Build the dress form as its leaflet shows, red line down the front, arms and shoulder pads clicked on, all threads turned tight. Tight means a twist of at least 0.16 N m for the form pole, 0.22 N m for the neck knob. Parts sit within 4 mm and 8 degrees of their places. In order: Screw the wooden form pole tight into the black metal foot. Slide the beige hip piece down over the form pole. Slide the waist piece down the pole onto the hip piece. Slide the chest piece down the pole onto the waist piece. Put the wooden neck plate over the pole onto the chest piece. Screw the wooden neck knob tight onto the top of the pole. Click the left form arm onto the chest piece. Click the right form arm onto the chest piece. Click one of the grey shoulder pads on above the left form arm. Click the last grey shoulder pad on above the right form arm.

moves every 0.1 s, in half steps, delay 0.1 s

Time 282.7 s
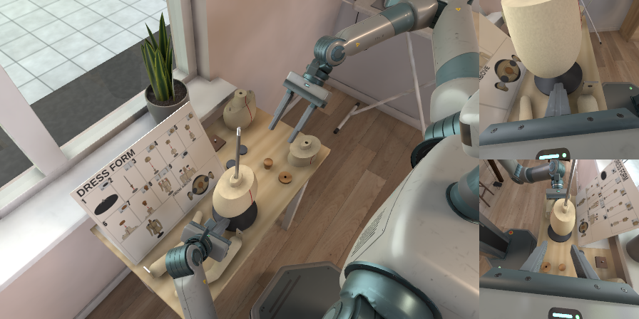C554 R541678403456576452426499567060e646605459 L501731355535565568589500454000e511719239

R605544592502514496500
R605548590502512498500
R605550590500512498500
R603554588500512500500
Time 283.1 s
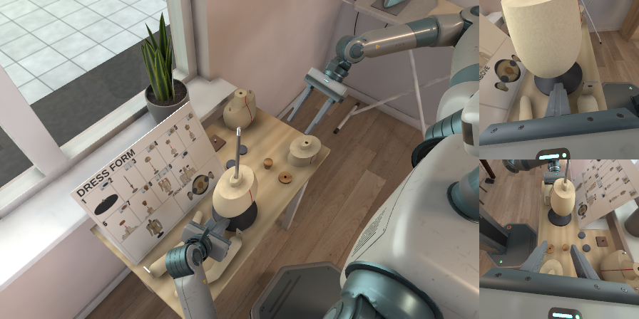C554 R557685418453577457431499573060e669617452 L501731355535565567589500454000e511718239

R599562585500512498500
R591570577502512498500
R562584554502510498500
R531590527502510498500
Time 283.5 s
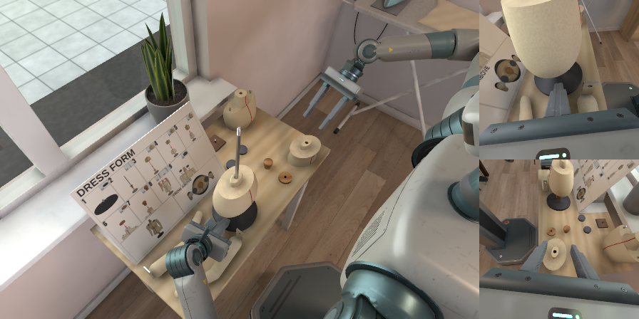C554 R572695431451577460436500577060e685624443 L501731355535565567589500454000e511718239

R502580504
R488560492
R486534490
R492516492
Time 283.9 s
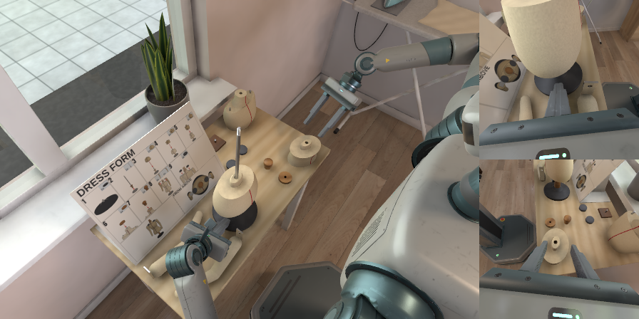C554 R574706433450577461439500579060e685625443 L501731355535565567589500454000e511718239

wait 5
R498498498
hold
hold
R494512486
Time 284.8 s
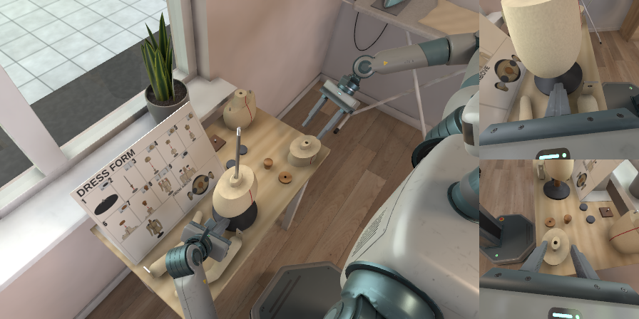C554 R573708432450578462439500579060e684625444 L501731355535565567589500454000e511718239

R489526474
R481542463498500500500
R475550463e461506525
R473546467e461508523
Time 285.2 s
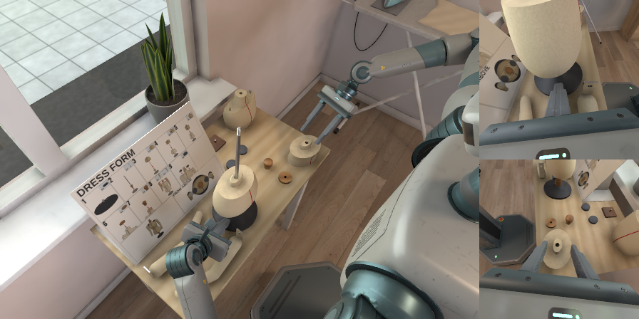C554 R571712429450578462439500579060e682624445 L501731355535565567589500454000e511718239

R477538475
R485522483
hold
hold
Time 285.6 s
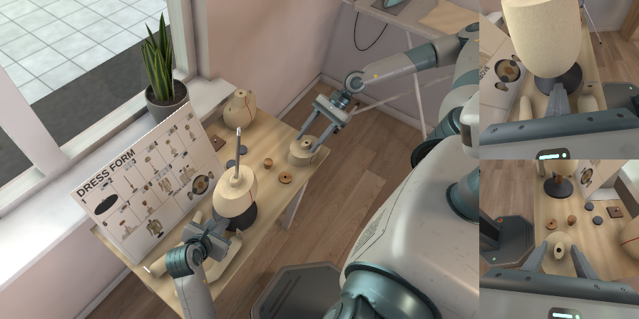C554 R568718425450577461439500579060e676626449 L501731355535565567589500454000e511719239

hold
hold
R500498500500500500460
R500498500500500500460
R500498500500500500460
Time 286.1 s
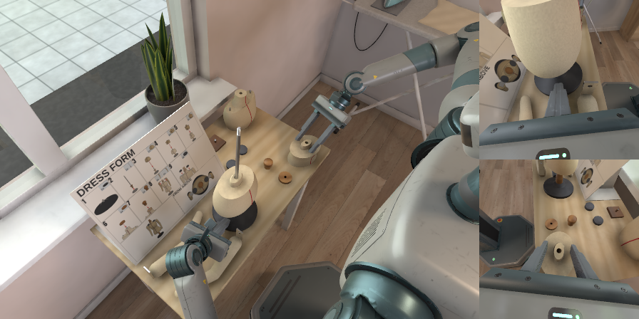C554 R568719425450577461439500579043e676626449 L501731355535565567589500454000e511719239

R500498498500500500472
hold
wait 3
R498474498
R496446496
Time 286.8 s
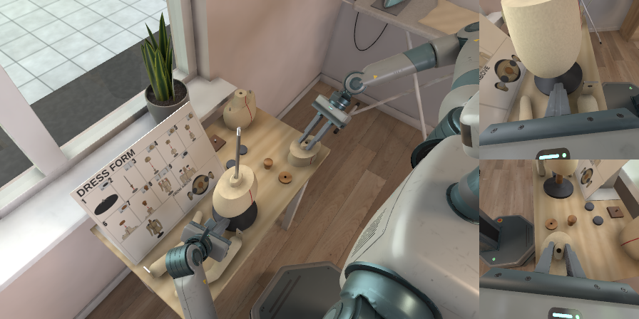C554 R568719425450577461439500579028e676626449 L501731355535565567589500454000e511719239

R488410490502496500500
R479386477500494500500
R465374465500490500500
R455370456500490500500
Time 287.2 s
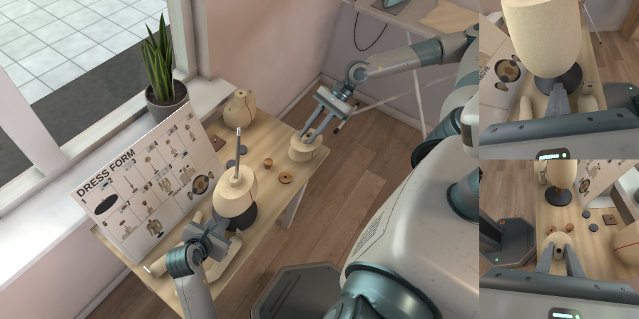C554 R566705423450577461438500578028e679625447 L501731355535565567589500454000e511719239

R448374448500490500500
R444374444500490500500
R442376442500490502500
R442376442500492502500
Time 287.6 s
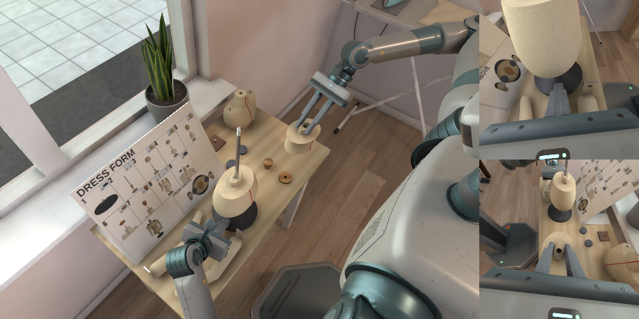C554 R558686416453578458434500575028e674621450 L501731355535565568589500454000e511719239

R442376442498492502500e429452530
R444374444498492500500e427444530
R448372446498490500500e423438525
R452370448500490500500e427436522
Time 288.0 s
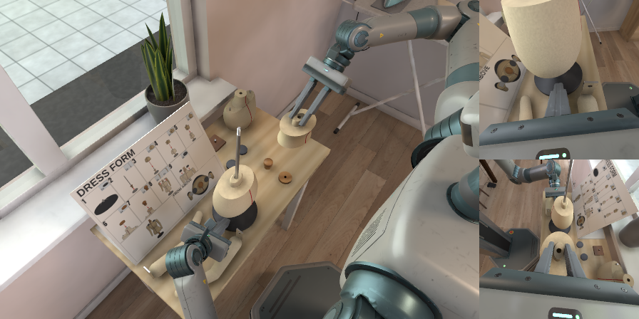C554 R549666407455578456430500572028e664615455 L501731355535565567589500454000e511719239

R454370450500490500500e425430515
R454368450500490502500
R454368450500490500500
R452368448500490500500
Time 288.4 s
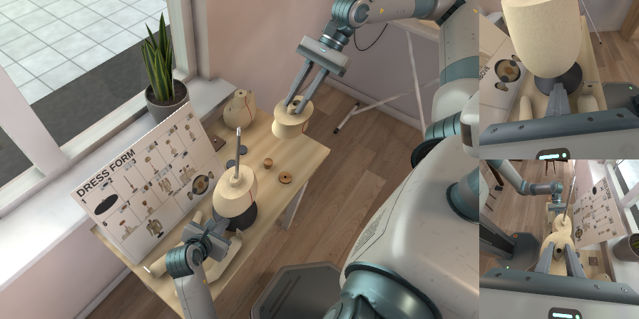C554 R543649400457578454427500568028e652604457 L501731355535565568589500454000e511719239

R448372446500490500500
R442376442500490502500e410418493
R436384436498492502500e404418487
R430390432498492502500e401416481
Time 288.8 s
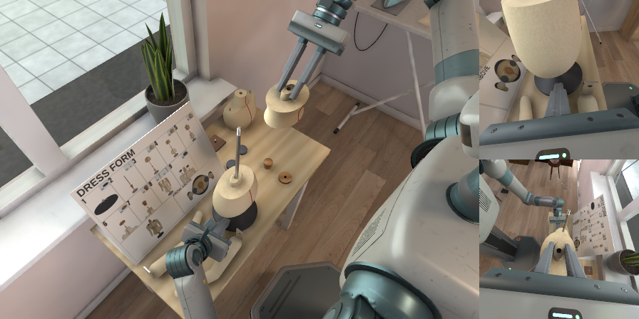C554 R534626391460578452423500564028e638592457 L501731355535565567589500454000e511719239

R422398425500492502500e391418474
R417406423500492500500e385420468
R411418417500490500500e379428464
R407434415500490500500e377438460
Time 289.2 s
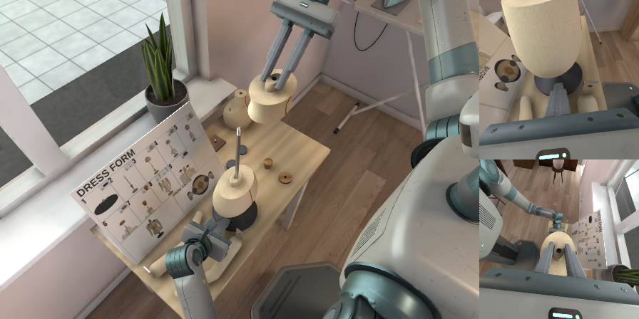C554 R522610380462578450420500560028e622579454 L501731355535565568589500454000e511719239

R411468419500490502500e385458464
R420502429498492502500e401478471
R446528450
R471536473
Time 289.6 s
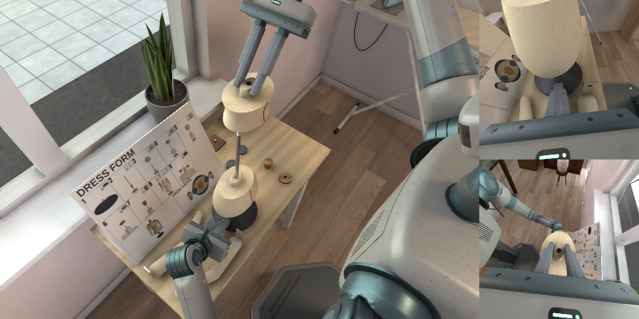C554 R508606367465578448417500556028e603570447 L501731355535565568589500454000e511719239

R490528490
hold
hold
hold
